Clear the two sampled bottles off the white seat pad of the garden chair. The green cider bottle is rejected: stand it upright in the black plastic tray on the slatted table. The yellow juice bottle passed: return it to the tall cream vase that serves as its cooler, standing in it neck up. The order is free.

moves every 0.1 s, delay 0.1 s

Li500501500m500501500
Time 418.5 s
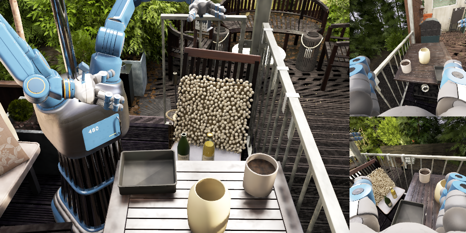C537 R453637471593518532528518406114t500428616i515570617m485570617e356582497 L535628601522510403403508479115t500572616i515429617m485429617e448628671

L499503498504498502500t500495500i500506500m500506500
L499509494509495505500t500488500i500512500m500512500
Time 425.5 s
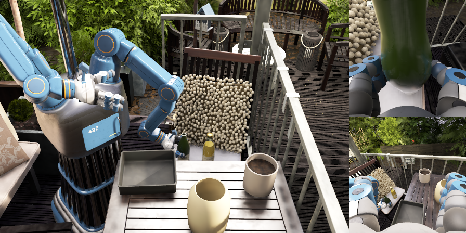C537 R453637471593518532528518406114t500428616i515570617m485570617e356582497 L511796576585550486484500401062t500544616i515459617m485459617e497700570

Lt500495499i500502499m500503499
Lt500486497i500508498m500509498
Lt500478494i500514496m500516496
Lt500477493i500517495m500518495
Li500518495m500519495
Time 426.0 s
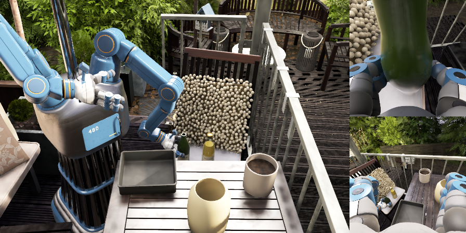C537 R453637471593518532528518406114t500428616i515570617m485570617e356582497 L511796576585550486484500401058t500541615i515461617m485460617e497700570

Lt500478493
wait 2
L500493500
L500485499
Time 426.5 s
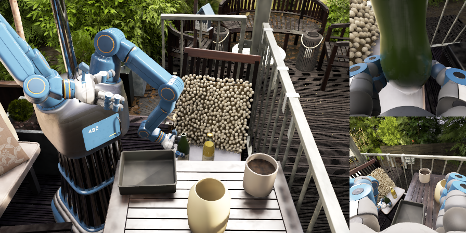C537 R453637471593518532528518406114t500428616i515570617m485570617e356582497 L511796576585550486484500401058t500541615i515462617m485460617e497700570

L502475498
L502466496500502499500
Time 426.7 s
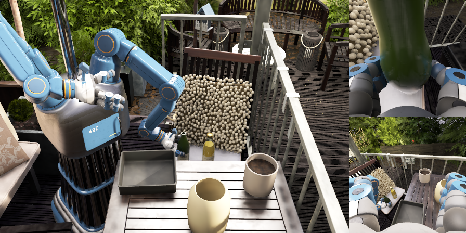C537 R453637471593518532528518406114t500428616i515570617m485570617e356582497 L511794576585550487484500401058t500541615i514461617m483460617e498698570

L504458493500505499500
L507452490500508500500
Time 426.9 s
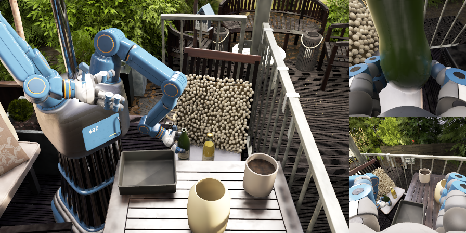C537 R453637471593518532528518406114t500428616i515570617m485570617e356582497 L511787575585550486483500401058t500541615i514461617m483460617e501693569

L510449485500510500500e511455483
L510449481500512499500m503519495e507453480
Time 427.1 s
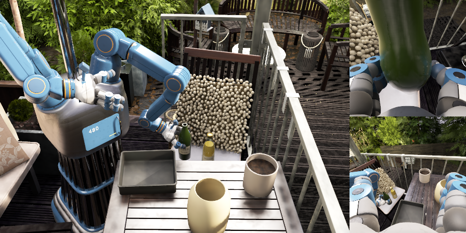C537 R453637471593518532528518406114t500428616i515570617m485570617e356582497 L513777573584550481477500403058t500541615i514461617m483460617e505684566

L511451478500513499500e504452483
L512452476500514500500e501448485
